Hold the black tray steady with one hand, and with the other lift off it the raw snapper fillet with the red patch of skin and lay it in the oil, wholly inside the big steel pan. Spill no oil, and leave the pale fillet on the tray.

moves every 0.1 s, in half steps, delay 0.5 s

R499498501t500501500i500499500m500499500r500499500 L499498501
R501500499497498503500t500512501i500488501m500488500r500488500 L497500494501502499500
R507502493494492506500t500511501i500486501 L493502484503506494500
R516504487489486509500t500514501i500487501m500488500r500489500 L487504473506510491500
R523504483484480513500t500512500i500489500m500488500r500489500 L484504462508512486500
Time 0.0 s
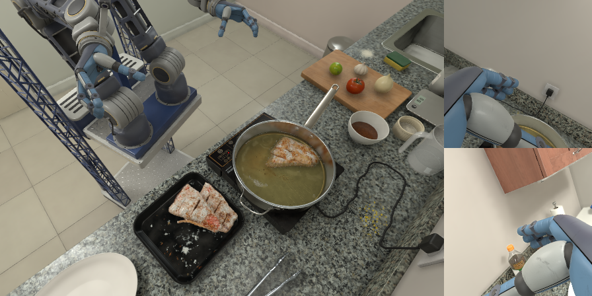C556 R456581333581522446447488416081t513490603i518589604m503590605r489590602e371595432 L513607422509528404401512494081t513510603i518411604m503411605r489410602e403594482

R527508482480476517500t500512500i500489500m500488500r500488500 L481508451511516483500
R530512481476474518500t500511500i500490500m500488500r500488500 L479510445513520482500
R530516484476472521500t500503500i500497500m500495500r500493500e496492462 L476510442513522479500
R530520487477472520500t500508499i500496499m500498499r500494500e457504421 L474514441514522477500
R530520487477472520500t500503500i500496500m500495500r500495500e444512400 L471516438514522477500
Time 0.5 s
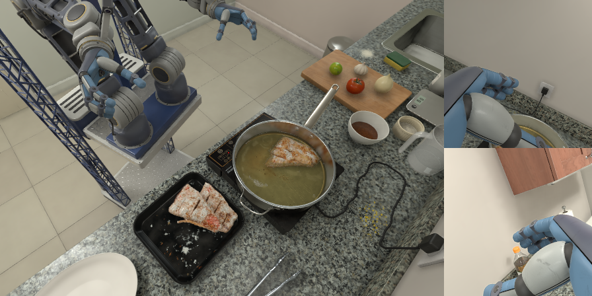C556 R459582331585524453457478412056t513505605i518572606m503575605r490575602e372594430 L510608416505532405402519501081t513510603i518411604m503411605r489410602e405594483

R528526489475470523500t500503500e447520394 L470518434515524476500
R530530490470466524500i500499500m500498500e451528390 L467522431517528474500
R530538493469464526500t501512498i500493499m500498499e459534388 L466526429517530472500
R527542496469466526500t500501500i500498500m500499500 L464530431518528470500
R523548497470466524500t499500500i500501500 L466532435518528470500
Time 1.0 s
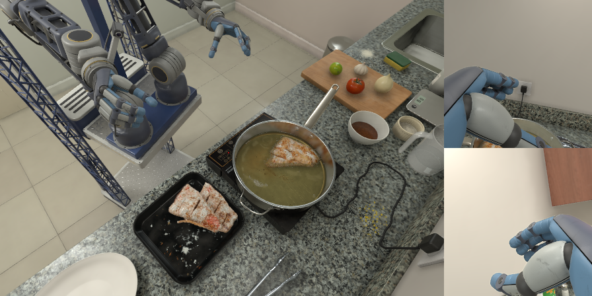C556 R468587327590532470487453412034t513517604i518562605m503564605r490562602e367594415 L504612400494544410410536524081t513510603i518411604m503411605r489410602e412591483

R517552497472464526500t499496500i500503500 L467532436517530472500
R511554497470464527500t500498500 L469534438518530473500
R508558497469466526500 L470538442520528472500
R504564499470466524500 L470538445518528470500
R499566496472464526500 L471540446517528472500
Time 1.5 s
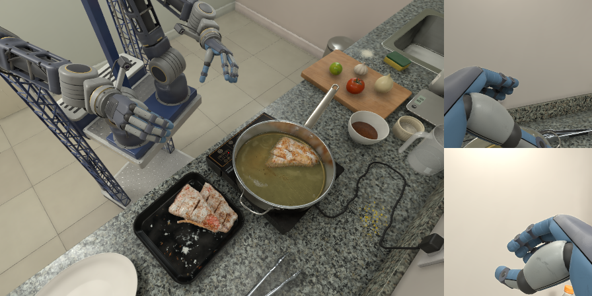C556 R476598325587547488526433431026t513521604i518558605m503560605r490560602e357603387 L495621381485561422432551553081t513510603i518411604m503411605r489410602e422586478

R491568494472464526500 L474540449517528472500
R487570493472464526500 L476542453518530470500
R483572492470466527500 L479542456520530472500
R479574487469466526500 L481542456518528473500
R474576483470464524500 L484542459517528472500
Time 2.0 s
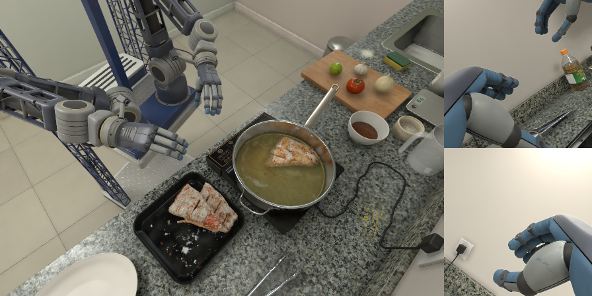C556 R478616324576566500562429466028t513519604i518560605m503560605r490560602e354613368 L487632365485578439464554577081t513510603i518411604m503411605r489410602e434583470

R469576480472464526500 L487544462517528472500
R465576476470466527500 L490544462518528470500
R462578473470466527500 L493542465518528470500
R459578468472466526500 L494544466518528473500
R455578463472466526500e515516473 L500546466518528473500
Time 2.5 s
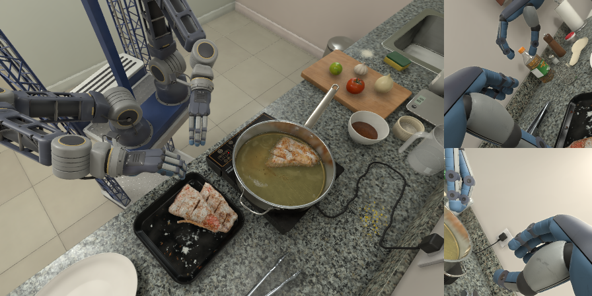C556 R473638320557582501582443509028t513519604i518560605m503560605r490560602e355622356 L482644353494590457501544590081t513510603i518411604m503411605r489410602e447583459

R455578461473468524500e517514474 L501552465518530470500
R456576456475470523500 L504558465518528470500
R459576456477472520500 L506562466515524476500
R463576458479476518500 L506564469511520480500
R470570465484484513500 L504558476507512487500
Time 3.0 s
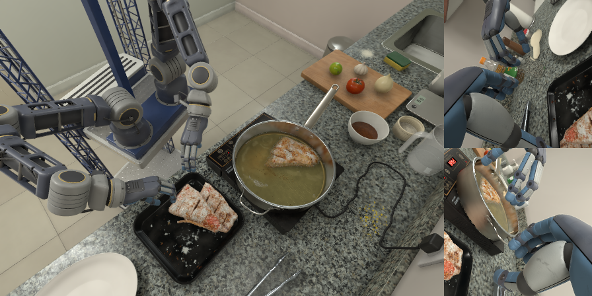C556 R461660311537593492582471549028t513519604i518560605m503560605r490560602e359628347 L481657343509596473535522591081t513510603i518411604m503411605r489410602e459585447

R480560475489490509500 L503548483504506493500
R489546483 L501536490
R496532490499498501500 L500524494
R500518497 L499512499
hold
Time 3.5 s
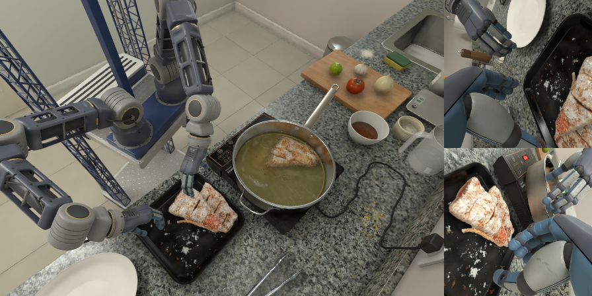C556 R451682299523595481571497571028t513519604i518560605m503560605r490560602e362635340 L483674334524595482556501583081t513510603i518411604m503411605r489410602e468592431

R499498504
hold
hold
hold
R499496501
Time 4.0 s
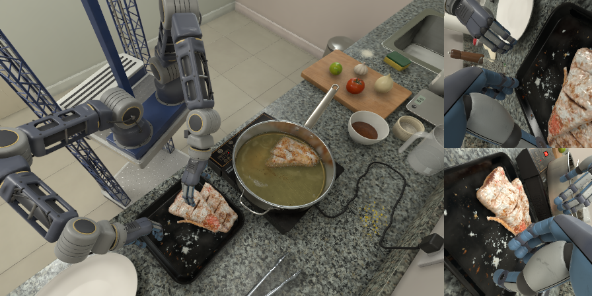C556 R450690296522595479569500572028t513519604i518560605m503560605r490560602e363639338 L483681332526595482557500582081t513510603i518411604m503411605r489410602e470594428

R499494504 L499496504
hold
hold
hold
R497508497
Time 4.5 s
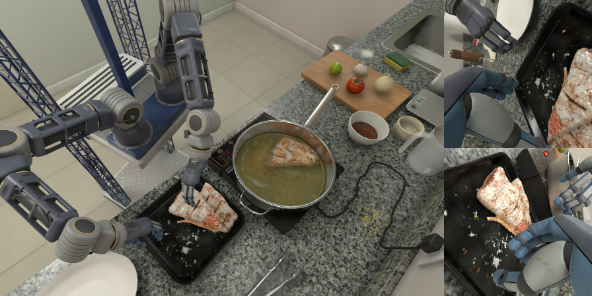C556 R449690296522595479569500572028t513519604i518560605m503560605r490560602e362639338 L483681332525595482557500582081t513510603i518411604m503411605r489410602e470594428

R496522493
R497536489
R497548486
R497554486e507520487
R497554489e510508490
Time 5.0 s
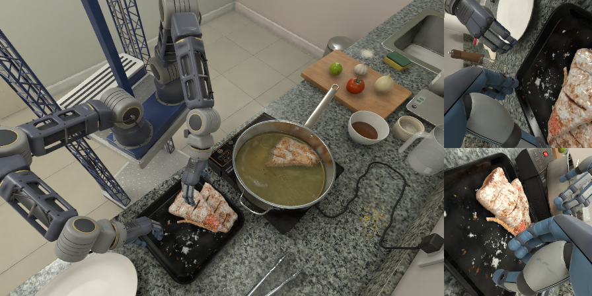C556 R449690296522595479569500572028t513519604i518560605m503560605r490560602e362639338 L483680332525595482557500582081t513510603i518411604m503411605r489410602e470594428

R496548493e508508491
R497542497e504514493
R499532501e503510494
R499522501e503502497
R499510501
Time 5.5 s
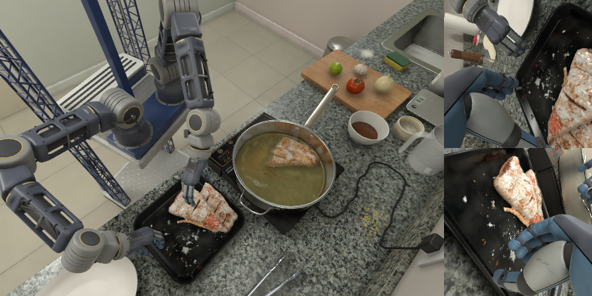C556 R449703292522595480569500572028t513519604i518560605m503560605r490560602e364645335 L483680332526595482557500582081t513510603i518411604m503411605r489410602e470594428

hold
R499498504
hold
Rt500504500i500496500m500495500r500495500 L499500501
L499510499
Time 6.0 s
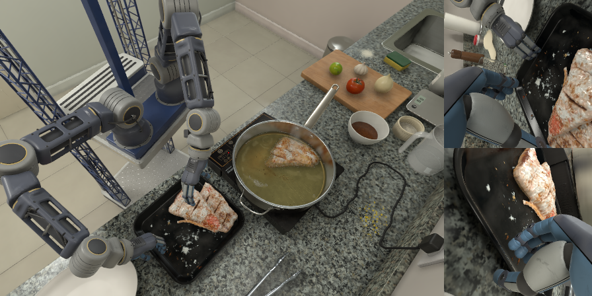C556 R448712291522595479569500572028t513519604i518560605m503560605r490560602e365647333 L483680332526595482557500582081t513510603i518411604m503411605r489410602e470594428

Rt500504500i500496500m500495500r500494500 L501522493
R499498501t500504500i500496500m500495500r500494500 L504538487501500499500
Ri500496500m500495500r500494500 L506550480
Rt500503500i500496500m500495500r500494500 L504562476501500499500
Rt500503500i500496500m500495500r500494500 L504568476
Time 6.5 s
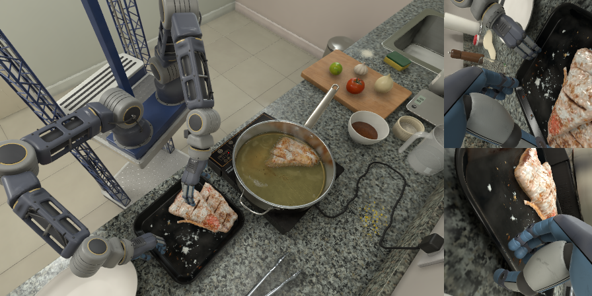C556 R448712291522595479569500572023t513521604i518557605m503556605r490556602e365647333 L483681332526595482557500582081t513510603i518411604m503411605r489410602e471595427

Rt500504500i500496500m500495500r500494500 L504564482501502499500
Rt500504500i500495500m500495500r500494500 L504556487501500499500
Rt500499500i500495500m500500499 L500546494
Rt500503499i500499499m500498499r500499499 L499540499
Rt500505499i500499499 L500532503
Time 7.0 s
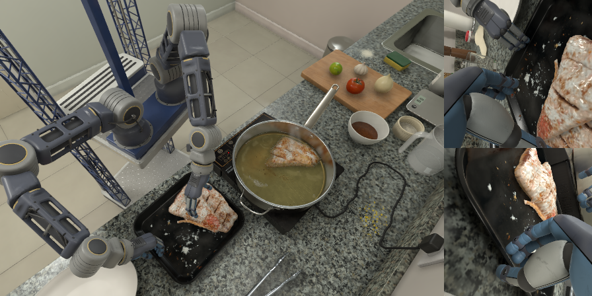C556 R448712291522595479569500572012t513526604i518552605m503549605r490548603e365647333 L485697326526595484557498582081t513510603i518411604m503411605r489410602e478603418

L500522503
L500510503
Rm500498499 L499502501
hold
hold
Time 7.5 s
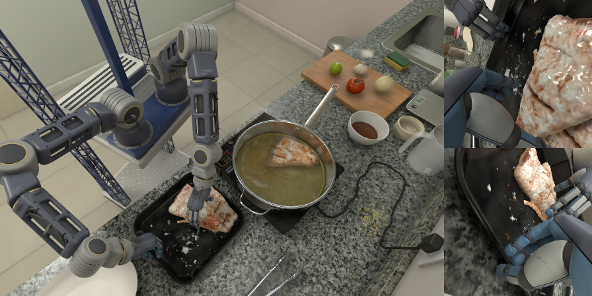C556 R448712291522595479569500572009t513526604i518549605m503547605r490543602e365647333 L486709324527595485557497582081t513510603i518411604m503411605r489410602e484611412

Lt501495501m500506500r500504500
Lt502490502i501503501m500512501r500511502
Lt503478503i501512503m499512501r499512502
Lt503474503i503512503m498509501r496512502
Lt503474502i502512503m499509501r497512501
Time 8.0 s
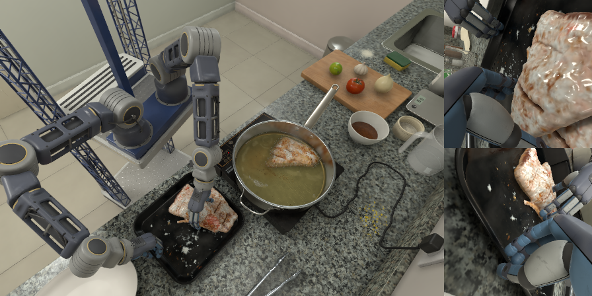C556 R448712291522595479569500572009t513527605i518549605m503548605r489543602e365647333 L486711323527595485557497582081t512511603i518411604m503411605r489410602e485612411

Lt504474500i501512501m500509500r499512500
Lt504474499i500512501m500509500r501512499
Lt505475498i499512501m500509500r501512499
Lt505476497i499512500m500509500r501511498
Li499512500m501509499r501510498
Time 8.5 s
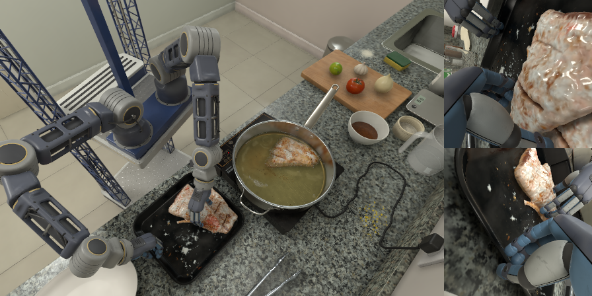C556 R448712291522595479569500572009t513526605i518549605m503547605r489543602e365647333 L486711324527595485557497582062t513497606i520420607m502425607r486426604e485611412

Lt504480497i499512500m501510499r502509498
Li499512500m501510499r501508499
Lm501509499r501508498
Li500512500m501510499r501508498
Li500512500m501510498r501509498
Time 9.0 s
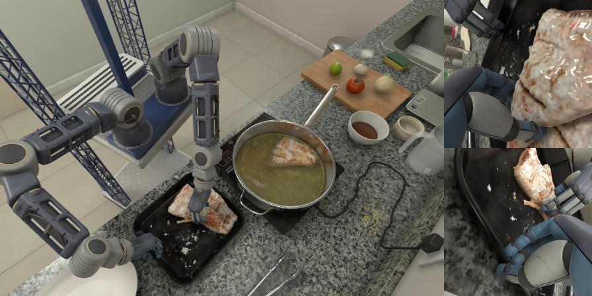C556 R448712291522595479569500572009t513526605i518549605m503547605r489543602e365647333 L486710323527595485557497582041t514484607i520427608m502433607r488443603e484611412

Lm501510498r501507498
L499498504i499512499m501511497
L499492504i499512499
L499484504i499512499m500511497
L500474503i499512499m500510497
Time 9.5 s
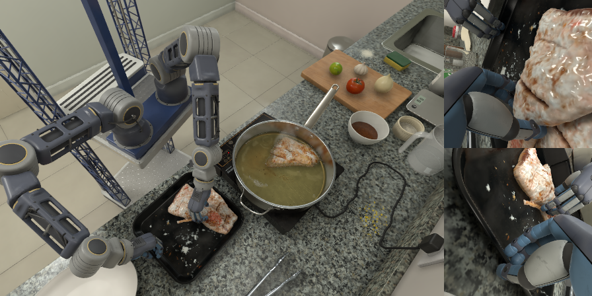C556 R448712291522595479569500572009t513526605i518549605m503547605r489543602e365647333 L486710323527595484557497582037t515484607i520430608m503438608r489453601e485611412

L500462503i499512499m500510497
L499450501i499512498m501510497
L501438501i499512498m501510497e463470514
L503430503i499512498m501510497e460468517
L504426504m500510496e465472519
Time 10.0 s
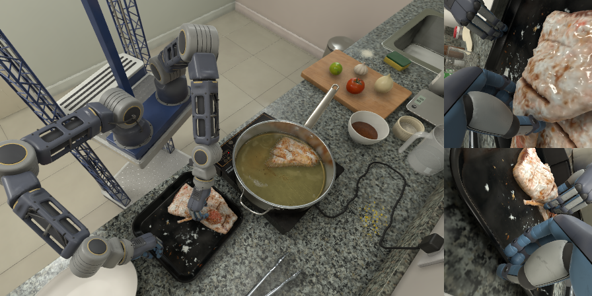C556 R448712291522595479569500572009t512526605i518549605m503547605r489543602e365647333 L486707324527595485557497582026t518477607i519435608m503443607r490457600e483609413

L504428504i500511498m500510496
L503438503i500511498m500510496
L501450504i500511498m501510496
L501462504i500511498m501510496
L500472503i500511497m501510496
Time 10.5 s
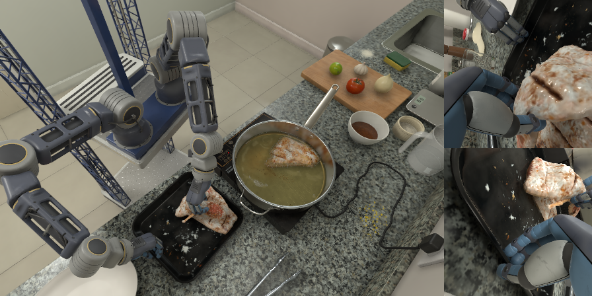C556 R448712291522595479569500572009t512527605i518549605m503547605r489543602e365647333 L487691324527595484557497582022t519478607i518440607m503446607r490458599e474602417

L500484503i499511497
Li499511497
hold
Li500510498
Rt501505498m500497499
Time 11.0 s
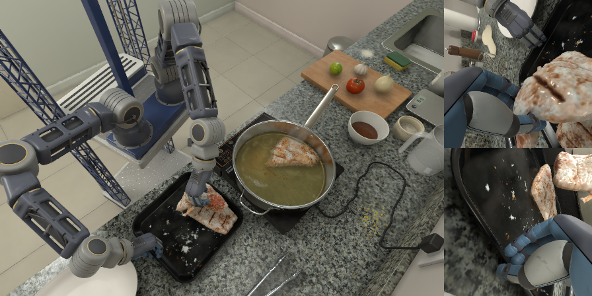C556 R448712291522595479569500572009t512527605i518549605m503547605r489543602e365647333 L487679324527595484557497582020t519478607i519442607m503448606r490459599e470598421

hold
Li499511497
hold
hold
hold
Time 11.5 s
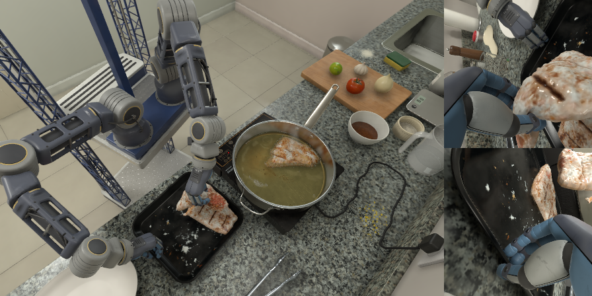C556 R448712291522595479569500572009t513527605i518549605m503547605r489543602e365647333 L487679324527595484557497582019t519478607i518444607m503449606r490459599e470598421

hold
hold
hold
hold
hold
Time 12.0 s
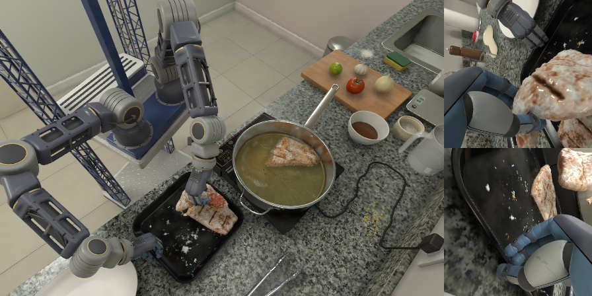C556 R448712291522595479569500572009t513526604i518549605m503547605r489543602e365647333 L487679324527595484557497582018t519477607i518444607m503449606r490459599e470598421

hold
L500494503
L500482503500498500500
L501468504500494500500
L504450504500492500500
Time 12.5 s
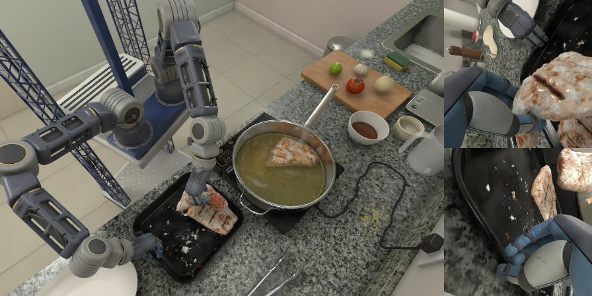C556 R448712291522595479569500572009t513526604i518549605m503547605r489543602e365647333 L487679324527595484557497582018t519477607i518445607m503449606r490459599e470598421

L507432504500488500500
L513414507500482500500
L521404510499480501500
L544410515499476501500
L567428521500472500500
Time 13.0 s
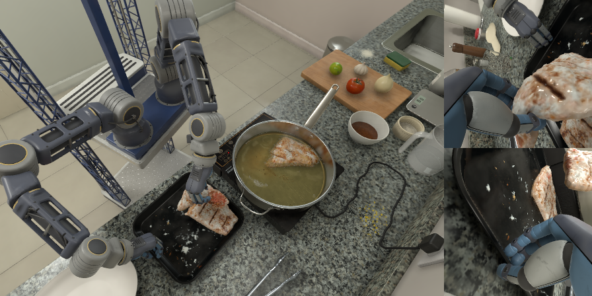C556 R448712291522595479569500572009t513526604i518549605m503547605r489543602e365647333 L488673324528595485554497584017t519477606i518445607m503449606r490459599e467596423

L585456525500472500500
L596480528499474501500
L601492529499476501500
L599496531500476500500
L599498531500474500500
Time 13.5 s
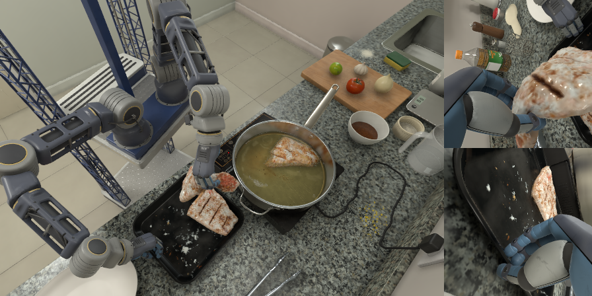C556 R448712291522595479569500572009t513526604i518549605m503547605r489543602e365647333 L498651327530595491535498594017t519477606i518445607m503450606r490459599e463592428

L601498529499474499500
L601496529497476500500e531518483
L599500531499476501500
L591514528500478500500
L579532525499482499500
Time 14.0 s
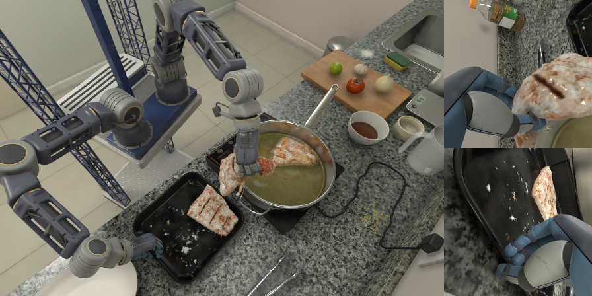C556 R448712291522595479569500572009t513526604i518549605m503547605r489543602e365647333 L526648334531595498511499599017t519477606i518445607m503450606r490459599e470595427

L551552517499488499500
L524566510500494500500
L507574504
L501572501
L503566503
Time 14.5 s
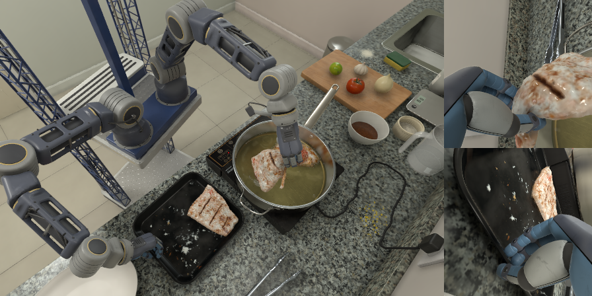C556 R448712291522595479569500572009t513526604i518549605m503547605r489543602e365647333 L552652342531595503490500600017t519477606i518445607m503450606r490459598e479600422

L509558506
L516546507
L521536510
L523528508i500510497
L521528507
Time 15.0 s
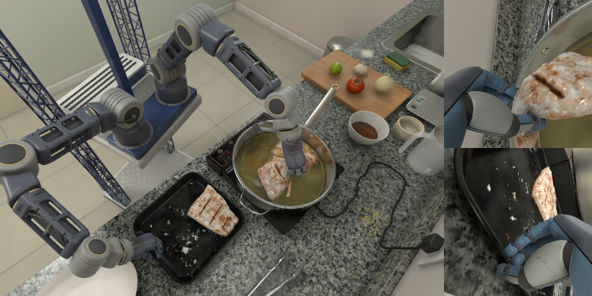C556 R448712291522595479569500572009t513526604i518549605m503547605r489543602e365647333 L556672342531595504488500599017t519477606i518445607m503450606r490459598e484604420

L518528507
L517528508
L513524507i500509498
L511520508
L506510506
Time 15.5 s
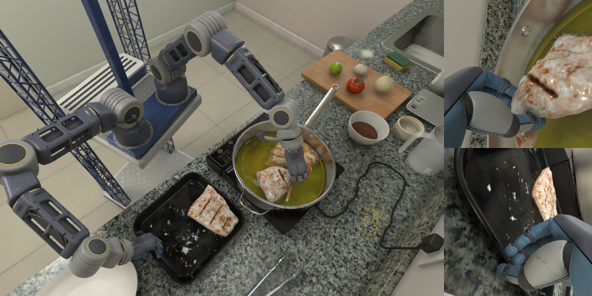C556 R448712291522595479569500572009t513526604i518549605m503547605r489543602e365647333 L561682344531595504488500599016t519476606i518446606m503450606r490459599e490609420

Li499510497
L499498501
L499498501500498500500
hold
hold
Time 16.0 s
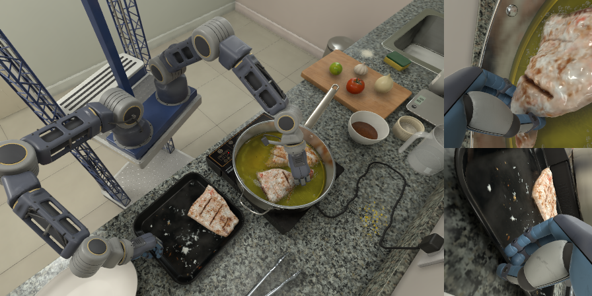C556 R448712291522595479569500572009t513526604i518549605m503547605r489543602e365647333 L565689345531595504488500599016t519476606i518446607m503450606r490459598e495612420

Lt498500498i500497499m500494499r500490504
Lt497511499i499494500r501492502
Lt495522499i499488501m500492501r501490504
Lt496519500i499488500m500489502r501489503
Lt497513500i500488500m500489502r500489503
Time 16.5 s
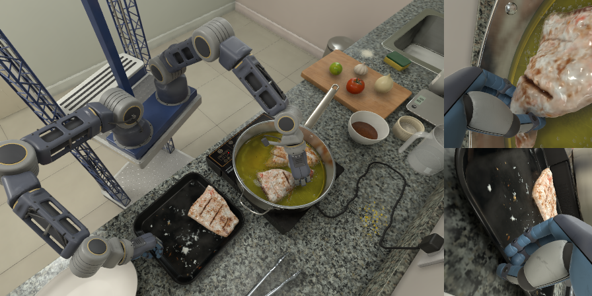C556 R448712291522595479569500572009t513526604i518549605m503547605r489543602e365647333 L565689345531595504487500599015t519476606i518447606m503450606r490459598e495612420

Lt498510499i500488499m500490501r500488502
Lt499509498i500491499m500490500r500488502
Li500493500m500491500r500488501
Li500496500m500491499r499488500
Li500496500m500491499r499490499
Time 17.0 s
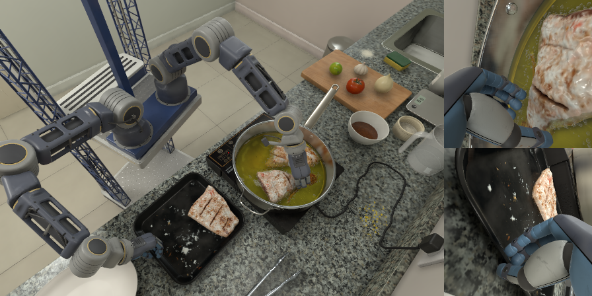C556 R448712291522595479569500572009t513526604i518549605m503547605r489543602e365647333 L565689345531595504487500599053t515499606i517430607m503436607r491444604e494612420

Li501494498m500491498r499490499
Lm500492498r500490498
Rt500503499m500498499 Lr500491498
Rt500501500m500499500 L500488503r500493498
Rt500499500i500501500m500501500r500501500 L500474503i500496499
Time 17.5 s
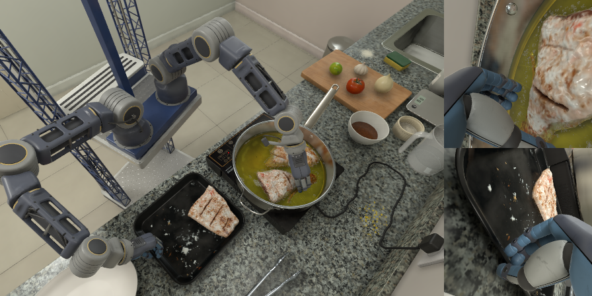C556 R448712291522595479569500572009t513526604i518549605m503547605r489543602e365647333 L565689345531595504487500599074t514507604i517419606m503422607r490426605e494612419

Rt500497500i500504500m500504500r500504500 L497458503
R499496501t500495500i500506500m500506500r500506500 L497444503i500497499
R499484501t500486500i500517500m500517500r500518500 L496432504
R500468503t500490500i500513500 L493424507e476480504
R496448504t500493500m500512500 L485422518e470472513
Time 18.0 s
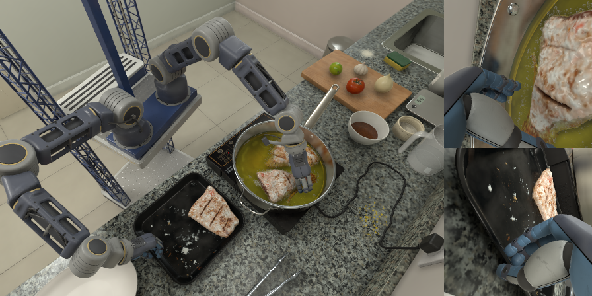C556 R448712291522595479569500572010t513525604i518549605m503547605r489543602e365647333 L565687345531595504487500599080t514508604i518416606m503414605r490414602e494611420

R490432510r500508500 L473422527e465464524
R476424524 L466430537e462458533
R465424536 L461440540e461458537
R461434537 L463450537e463466534
R463446534 L469460531e470474527
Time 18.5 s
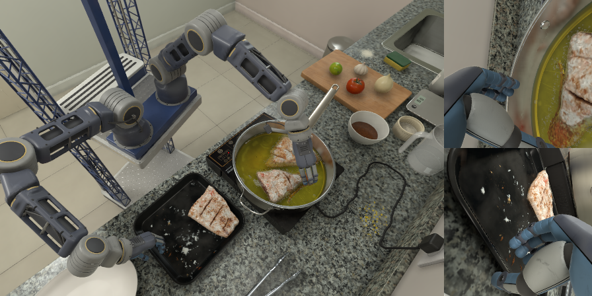C556 R448706291522595479569500572038t513514604i518565605m503564605r489561602e364643335 L563669347531595504487500599081t514508604i518413605m503414605r490413602e488606422

R472462528 L479472524e479482518
R480474520 L486482517
R490486510 L492490509
hold
hold
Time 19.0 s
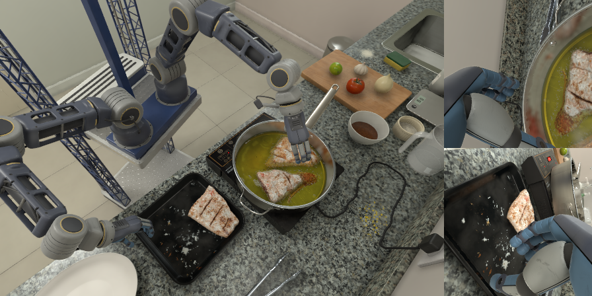C556 R440688299522595479569500572040t513513604i518565605m503566605r489566602e358633345 L554654356531595504487500599081t514508604i518413605m503414605r490413602e478595431

hold
hold
hold
hold
R497500503
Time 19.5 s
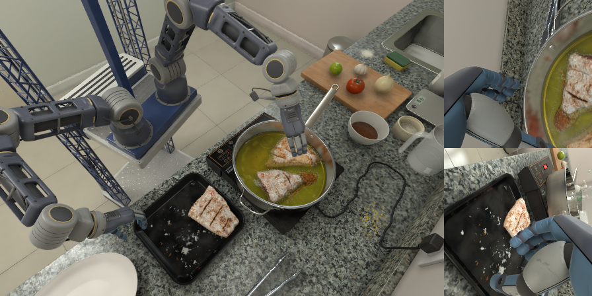C556 R438684301522595479569500572040t513513604i518565605m503566605r489566602e356631348 L553651357531595504487500599081t514508604i518413605m503414605r490413602e476594433

hold
R499498501
hold
hold
hold
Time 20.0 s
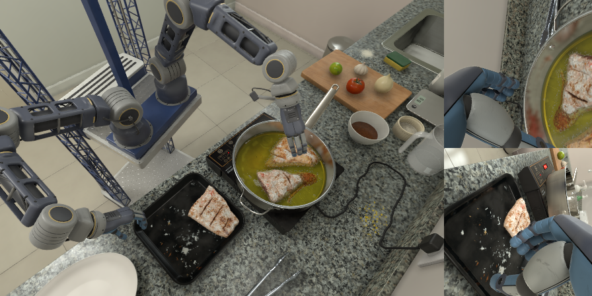C556 R437684301522595479569500572040t513513604i518565605m503566605r489566602e356631348 L553651357531595504487500599081t514508604i518413605m503414605r490413602e476594433

hold
hold
hold
hold
hold
